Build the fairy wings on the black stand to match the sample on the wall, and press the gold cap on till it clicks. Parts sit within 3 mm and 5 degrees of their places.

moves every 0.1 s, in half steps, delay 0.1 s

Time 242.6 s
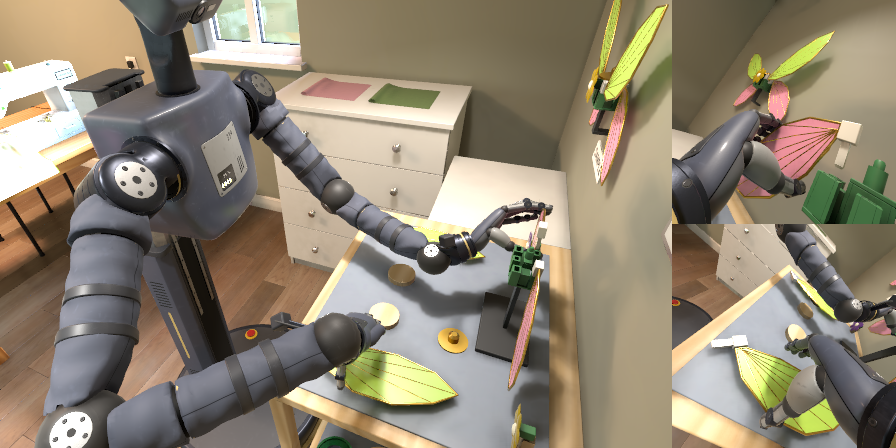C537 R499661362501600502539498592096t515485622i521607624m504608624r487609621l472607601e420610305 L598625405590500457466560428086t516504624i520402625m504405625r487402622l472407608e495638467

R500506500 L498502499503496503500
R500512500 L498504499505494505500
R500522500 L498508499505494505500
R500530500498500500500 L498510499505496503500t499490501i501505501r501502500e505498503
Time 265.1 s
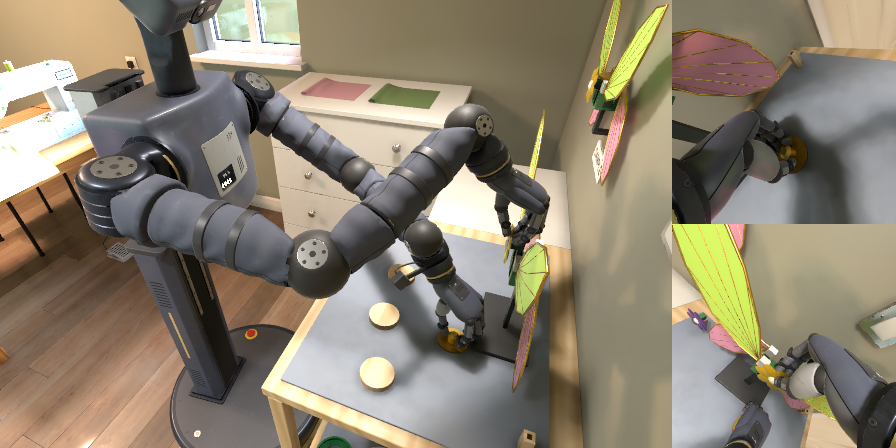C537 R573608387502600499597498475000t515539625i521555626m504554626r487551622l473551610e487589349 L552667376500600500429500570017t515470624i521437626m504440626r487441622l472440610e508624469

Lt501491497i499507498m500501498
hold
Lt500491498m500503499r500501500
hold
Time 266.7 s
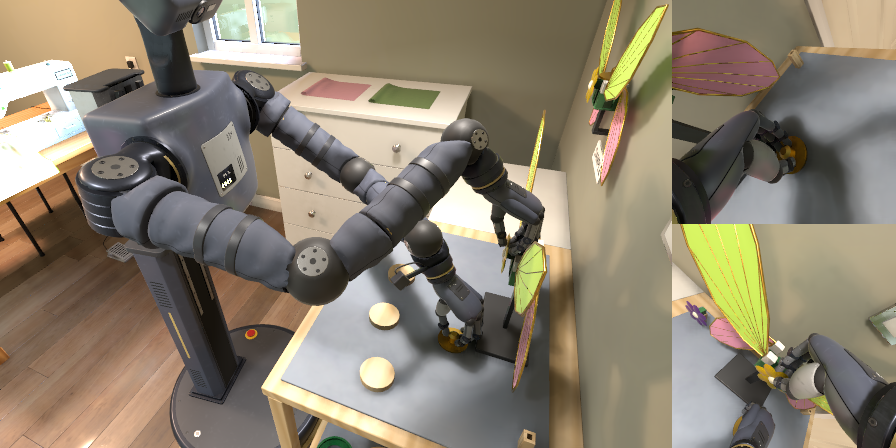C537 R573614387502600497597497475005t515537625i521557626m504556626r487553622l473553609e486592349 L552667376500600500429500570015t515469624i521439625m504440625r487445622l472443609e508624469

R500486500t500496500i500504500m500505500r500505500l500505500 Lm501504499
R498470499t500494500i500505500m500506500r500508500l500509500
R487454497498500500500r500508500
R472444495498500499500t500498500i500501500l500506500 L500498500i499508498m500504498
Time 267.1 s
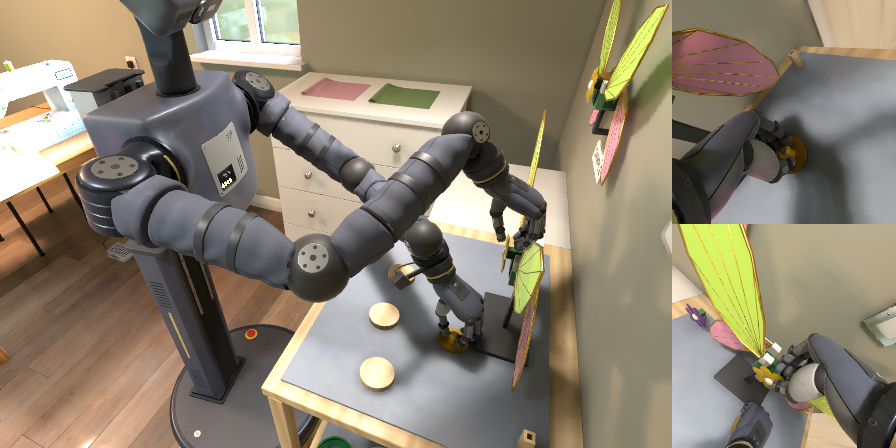C537 R571607387502600496597497475016t515531625i521562626m504562626r487562622l473562609e486589349 L552667376500600500429500570015t515469624i522439625m504440626r487445622l472443609e508624469

R448446484497498497500t500492500i500508500m500509500r500509500l500511500 L500492500t501488497
R429454471497496495500t500484500i500516500m500517500r500513500l500519500 L498482500
R417472449498496490500t500477500i500523500m500523500r500518500l499524500e452512417 L497466503
R412492432498496486500t500480499i500519499m500519499r500520500l500519499e434524405 L494450508
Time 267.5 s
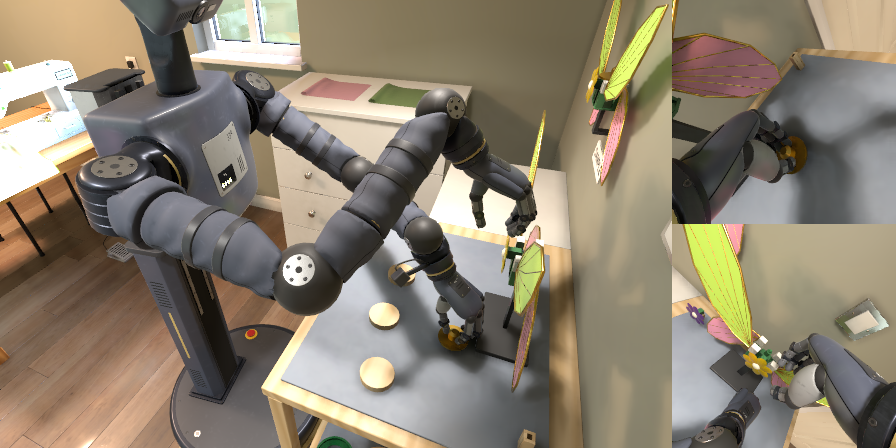C537 R558599381507600494597491477047t515516625i521578626m504579626r487575622l472582610e480589337 L552663376500600500429500570015t515469624i521439626m504440625r487445622l472443609e509623470

R415510417499496482500i500511499e414538398 L490430519e521478524
R421522409499496480500m500504500r500508499e394544399 L487414528e524472531
R422528404499498480500e379542407 L489398536500500500500
R424530406498498478500r500501500l500501500e365532415 L492388539
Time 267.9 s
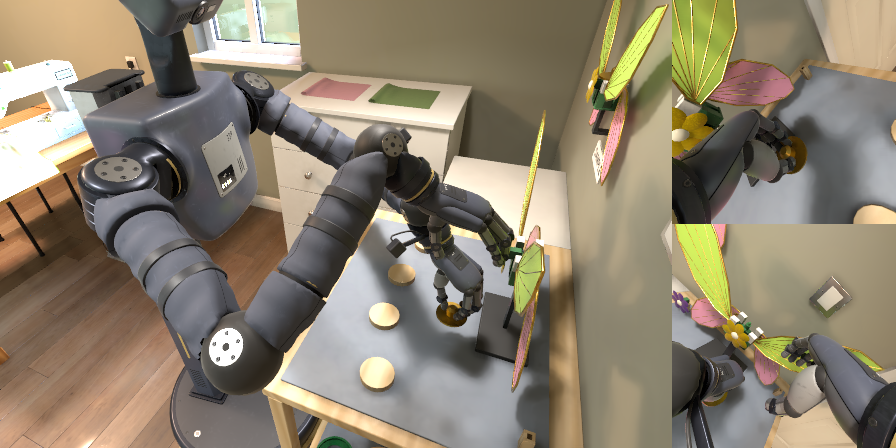C537 R539603359525597493594474480070t515504624i521589625m504590626r487590621l472591609e458598315 L549642383501600500429501570015t515469624i521439626m504440625r487445622l472443609e514617476

R429528415497500480500 L503384536500500500500
R436522428497502482500 L516384531500498500500
R454514450499502488500 L531384525
R471510468498502492500 L545390522
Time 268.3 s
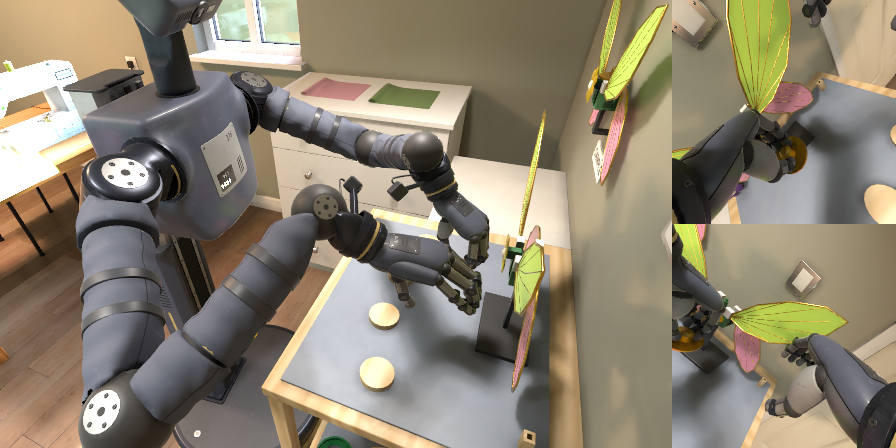C537 R528607345536593492590463479071t515504624i521589625m504590626r487590622l473591609e432600303 L552620388502600499428502569015t515469624i521439626m504440625r487445622l472443609e520606478

R486506487 L555402513
R497502497 L559420505
L560446493
L563468482
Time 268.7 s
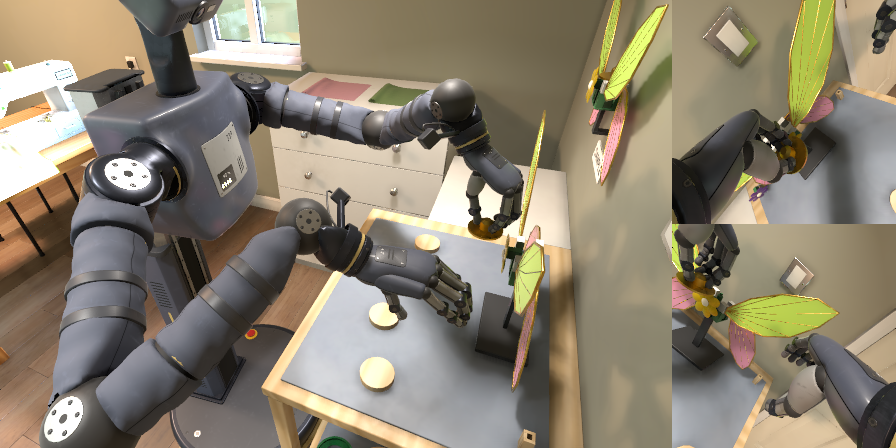C537 R526608344538592491590461479071t515504624i521589625m504590626r487590622l473591609e428600302 L565603390501600500428501569015t515469624i521439626m504440625r487445622l472443609e523593473

L566486475500498498500
L563498473
L552512476
L539520482
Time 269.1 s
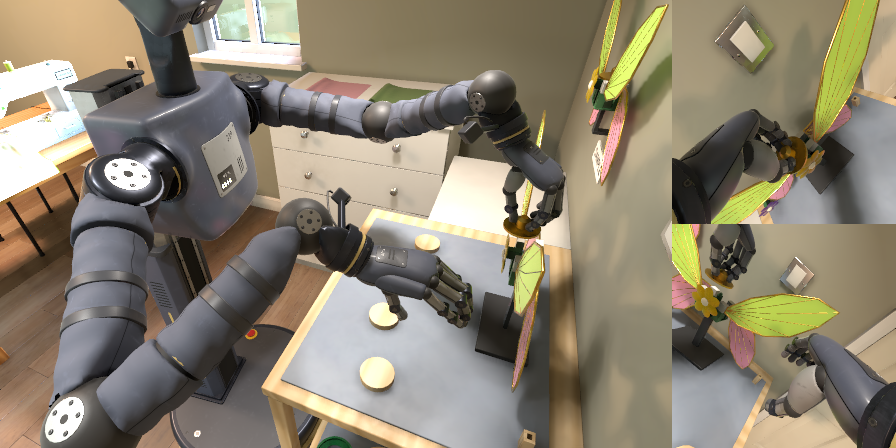C537 R526608343538592491590461479071t515504624i521589625m504590626r487590622l473591609e428600302 L578602384501600500428501569015t515469624i521439626m504440625r487445622l472443609e522586464

L524526490
L511528495
L504524499
L500516502
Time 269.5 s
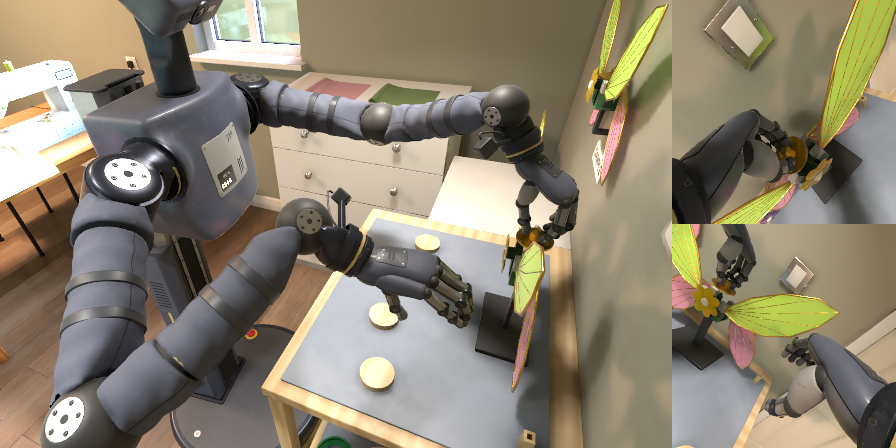C537 R526608344538592491590461479071t515504624i521589625m504590626r487590622l473591609e429600302 L581607382501600499428501569015t515469624i521439626m504440625r487445622l472443609e521587462

L499508502
hold
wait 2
L498502499
L498504499
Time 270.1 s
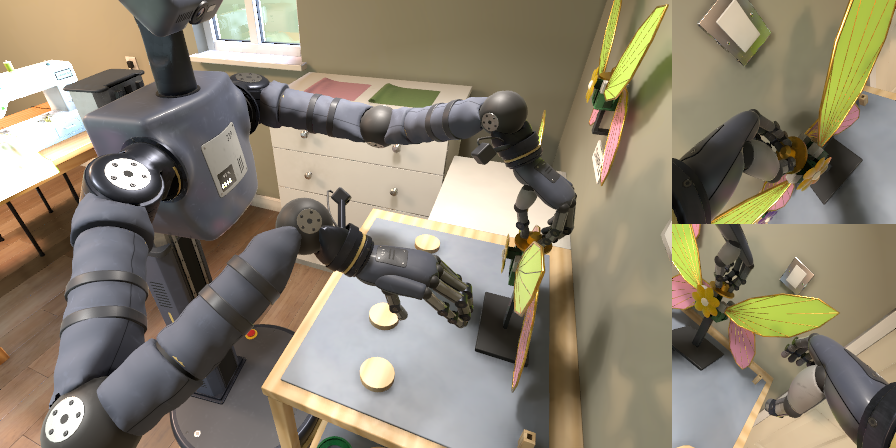C537 R526608344538592491590461479071t515504624i521589625m504590626r487590622l473591609e429600302 L581608383501600499428502569015t515469624i521439626m504440625r487445622l472443609e521588462

L498508500
L498510500
L498510500
L500508500
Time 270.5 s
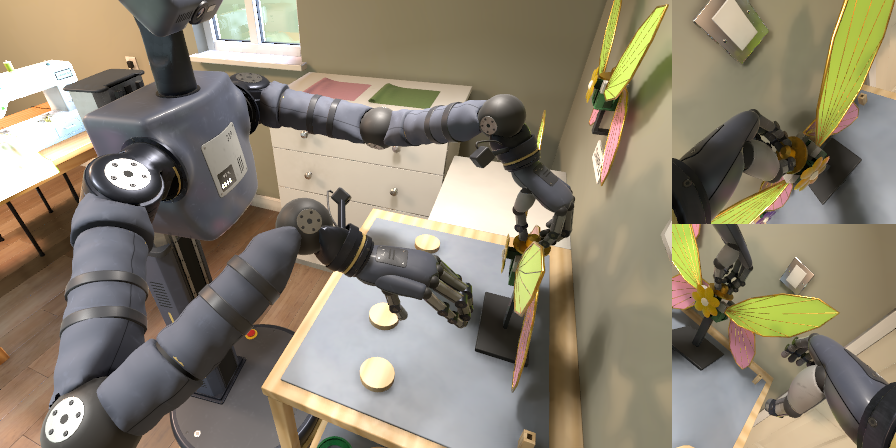C537 R526608344538592491590461479071t515504624i521589625m504590626r487590622l473591609e429600302 L581610383501600499428501569015t515469624i521439626m504440625r487445622l472443609e521590463

L500506500
hold
hold
hold
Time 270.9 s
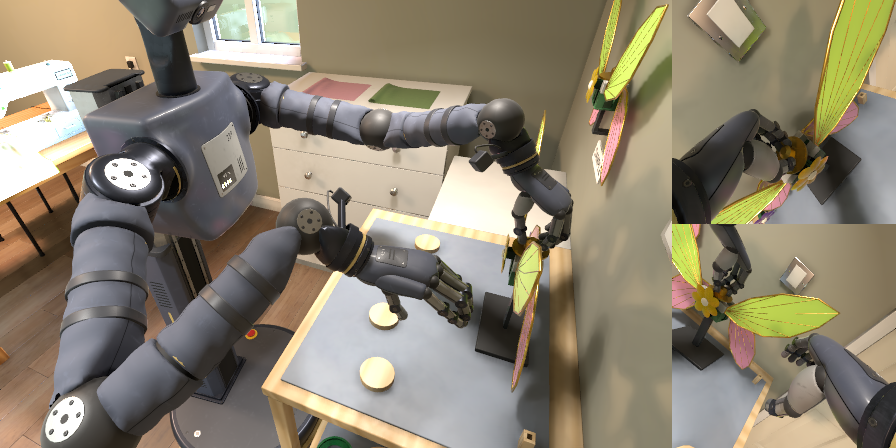C537 R526608344538592491590461479071t515504624i521589625m504590626r487590622l473591609e429600302 L581612382501600499428502569015t515469624i521439626m504440625r487445622l472443609e521590463

L500502500t503480493i499513495m500506497
L500504500t504470487i499518493m500509496
L500508500t505469486i499519492
L500508500t504469486i499520492m501510496r500501500l500501500
L500510502t504470487
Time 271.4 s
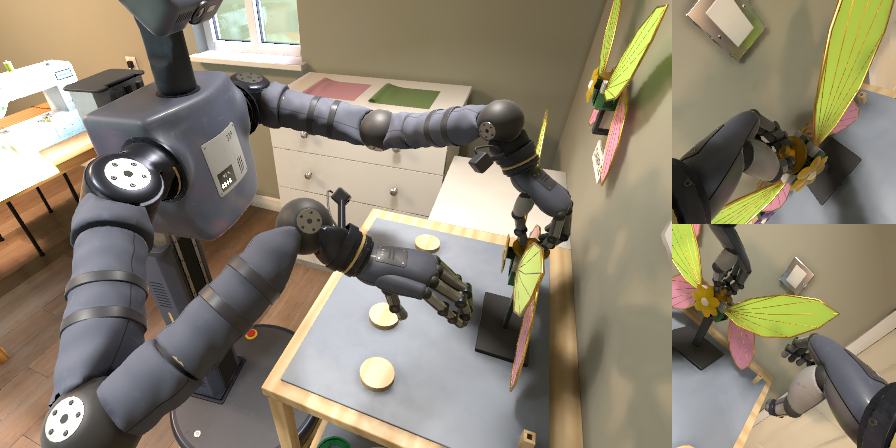C537 R526608344538592491590461479071t515504624i521589625m504590626r487590622l473591609e429600302 L581612382502600499428502569013t515467623i521439626m503440625r487445622l472443609e521591463

L500514500
L500518500
L500520500
hold
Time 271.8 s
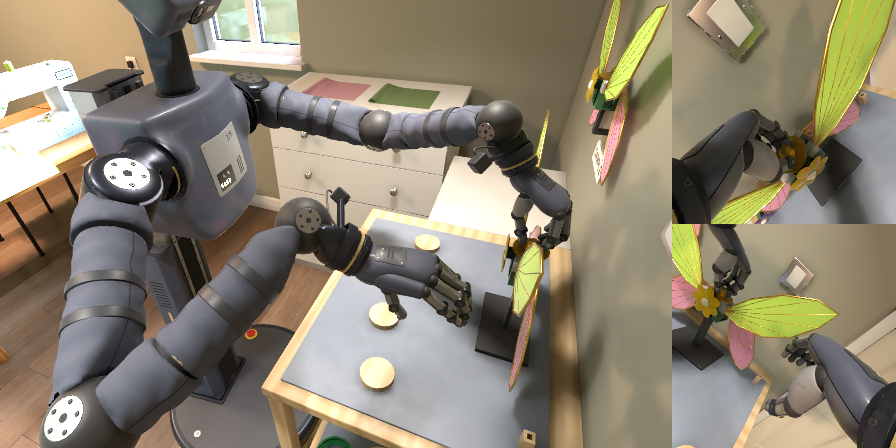C537 R526608344538592491590461479071t515504624i521589625m504590626r487590622l473591609e429600302 L581612382502600499428503569012t515467623i522439626m504440625r487446622l472444609e521591463

L500514500
L500510500e501498504
R501502498 L500506500e502494501
L500502500
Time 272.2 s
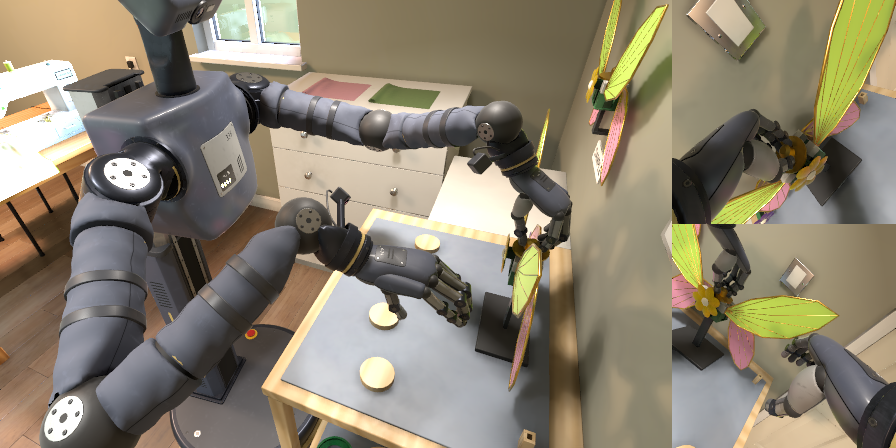C537 R526608344538592491590461479071t515504624i521589625m504590626r487590622l473591609e428600302 L581612383502600499428502569013t515467623i522439626m503440625r487446622l472444609e521590463

R500500500
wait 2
Lt502484495i499511497m501505498
Lt500501500i500501500m500501500
Lt500501500i500499500m500499500r500498500l500498500
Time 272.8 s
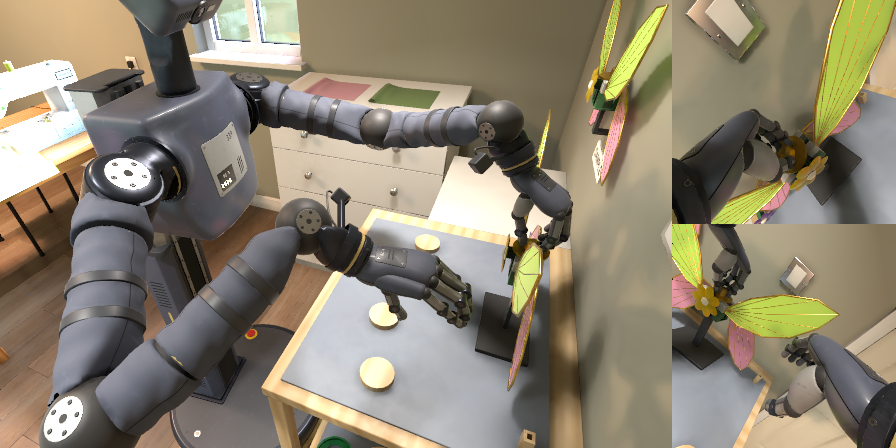C537 R526608344538592491590461479071t515504624i521589625m504590626r487590622l473591609e428600302 L581612383502600499427502569014t515468624i522439626m504439625r487446622l472444609e521590463

Lt500502500i500497500m500497500r500497500l500497500
Lt500502500i500496500m500496500r500495500l500495500
Lt500505500i500493500m500493500r500491500l500493500
Lt500506500i499493500m500495500r500491500l500489500
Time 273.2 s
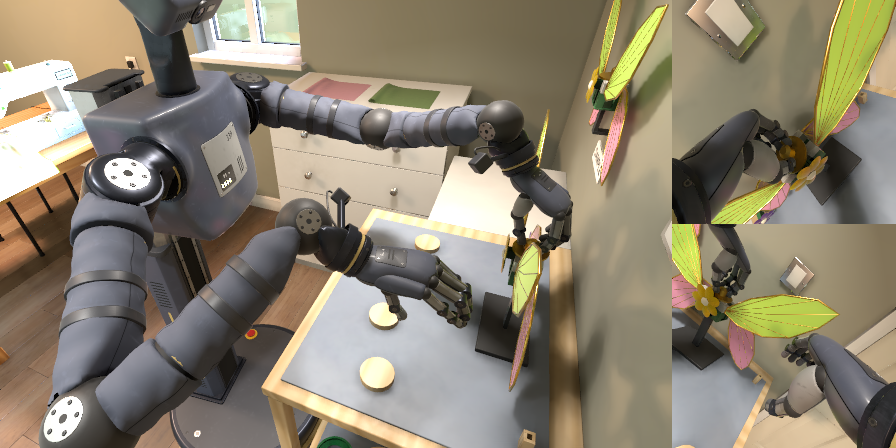C537 R526608344538592491590461479071t515504624i521589625m504590626r487590622l473591609e428600302 L581612383502600499428502569021t515471624i522435625m504435625r487440622l472438609e521590463

Lt500506501i499493500r500491500
Li499495500r500495500
Lt500503501i499497500
hold
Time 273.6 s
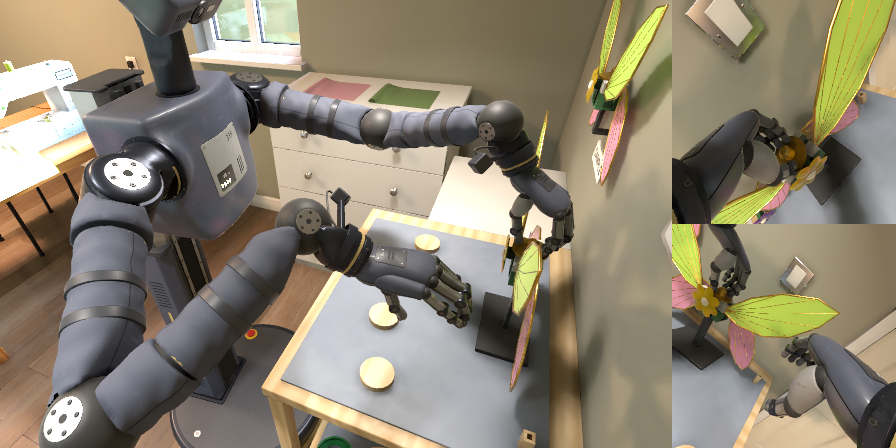C537 R526608343538592491590461479071t515504624i521589625m504590626r487590622l473591609e428600302 L581612382502600499428502569029t515475624i521429625m504432625r487431622l472430609e521590463

L500500502i499500500
L500492502i500501500
L500478502
L497462503t500499500i501502500
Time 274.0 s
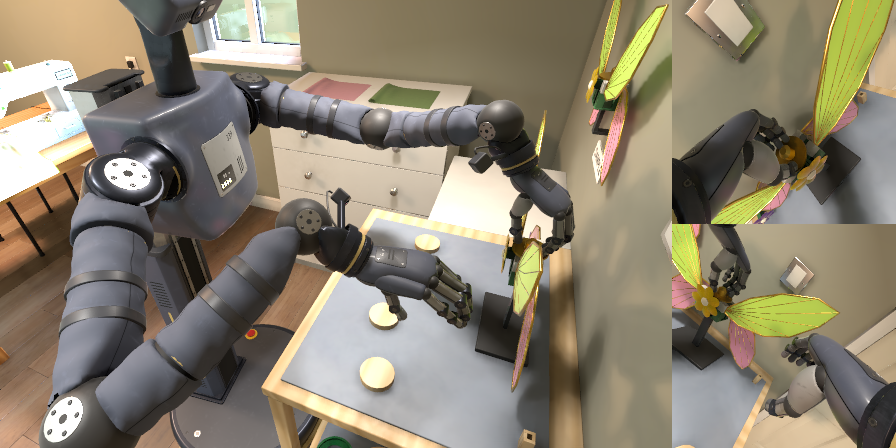C537 R526608343538592491590461479071t515504624i521589625m504590626r487590622l473591609e428600302 L581611383501600499427501569031t515477625i520430625m504432625r487431622l472430609e521589463

L488452509t500498500
L477452524500502500500t500507500i500492500m500491500r500491500l501490500
L465456540500502498500t500516500i500483500m500484500r500487501l500482500
L457466557501502496500t500519500i500482500m500483500r500481500l501484499
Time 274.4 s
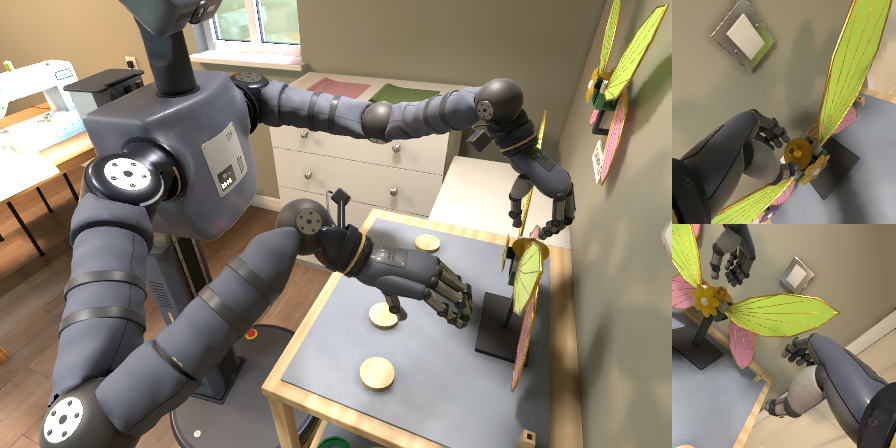C537 R526608343538592491590461479071t515504624i521589625m504590626r487590622l473591609e428600302 L577601386502600499428502569039t515480625i521426625m504426626r487426622l472423610e523587468

L452476572501502496500m500488500l501491499
L456488586496502493500
L467500595493500489500l500498500e498540606
L479512604488496486500l500498500
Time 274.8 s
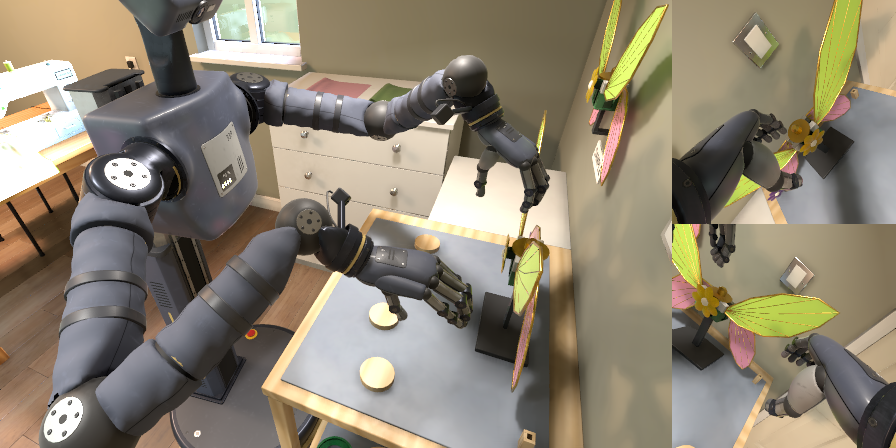C537 R526608343538592491590461479071t515504624i521589625m504590626r487590622l473591609e428600302 L568597402508600497429508570069t515496625i521411625m504411626r487410622l473410609e524595488

L491522610481492482500
L499528608479488481500
L503528598479486481500
L503522576481488484500l500501500
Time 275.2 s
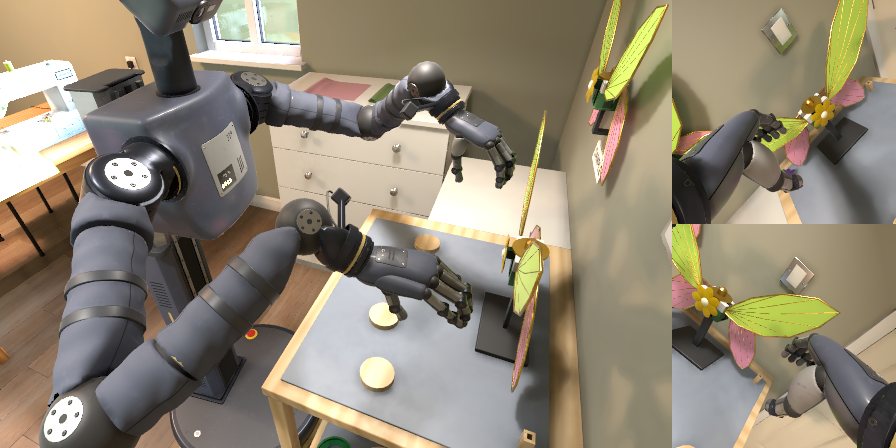C537 R526608344538592491590461479071t515504624i521589625m504590626r487590622l473591609e428600302 L567601425523596484427528562070t515496625i521411625m504411626r487410622l473408608e515608514

L503516551485492489500
L503512528492494494500l500501501
Ll500501501
L502502500500500500500
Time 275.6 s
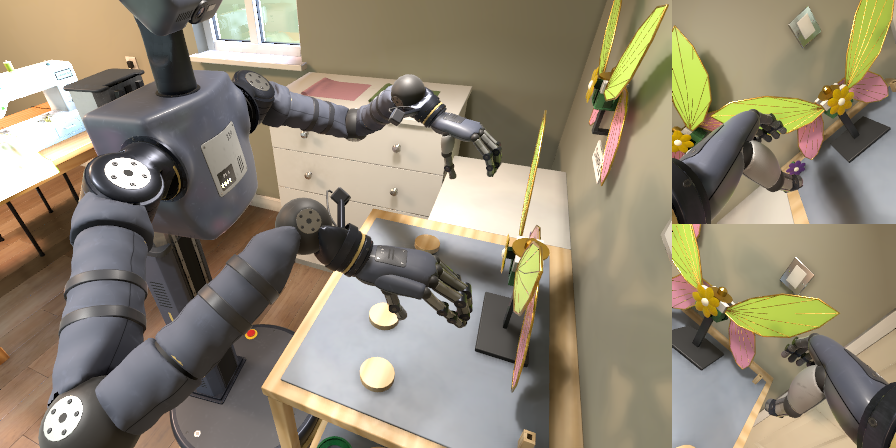C537 R526608344538592491590461479071t515504624i521589625m504590626r487590622l473591609e428600302 L568604435532592477426539555070t515496625i521411625m504411626r487410622l473409609e509612523

Ll500499500
L500500500
hold
hold
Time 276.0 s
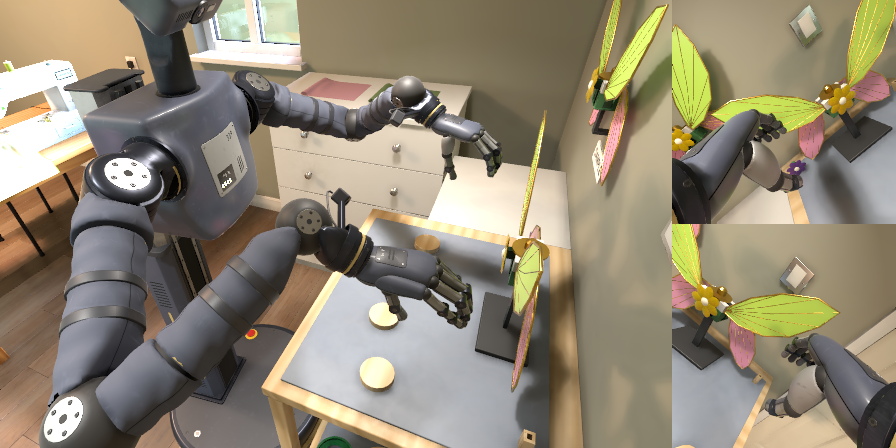C537 R526608344538592491590461479071t515504624i521589625m504590626r487590622l473591609e428600302 L568605434531592477426539555070t515496625i521411625m504411626r487410622l473410609e509612523

hold
hold
hold
hold
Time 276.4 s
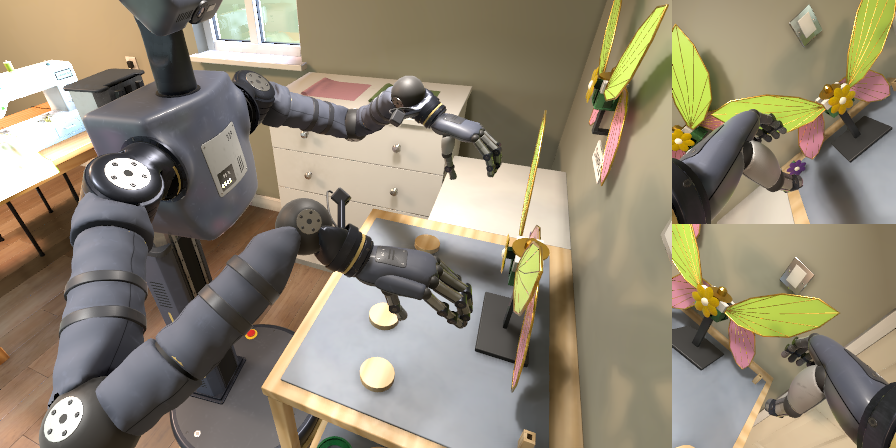C537 R526608344538592491590461479071t515504624i521589625m504590626r487590622l473591609e428600302 L568605434531592477426538555070t515496625i521411625m504411626r487410622l473410609e509612523

hold
hold
hold
hold
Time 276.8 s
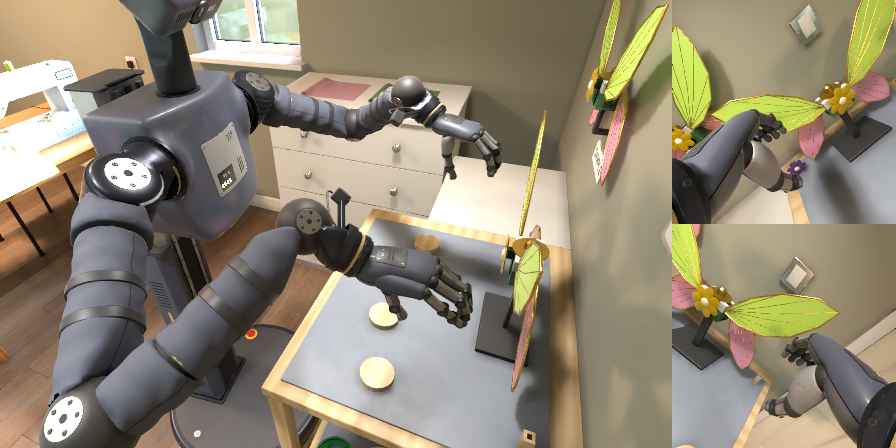C537 R526608344538592491590461479071t515504624i521589625m504590626r487590622l473591609e428600302 L568605434531592477426539555070t515496625i521411625m504411626r487410622l473410609e509612523

done
